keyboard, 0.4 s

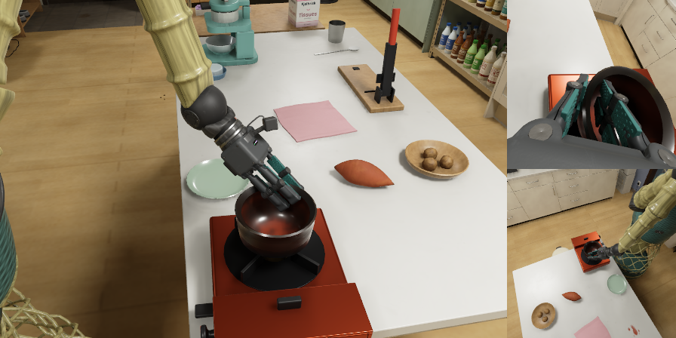R 65 549 624, 68 65 -32, -30 -15 -94, 22. Camera 707, 0 62 79, 100 0 0

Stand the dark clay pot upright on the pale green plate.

> r6 x22
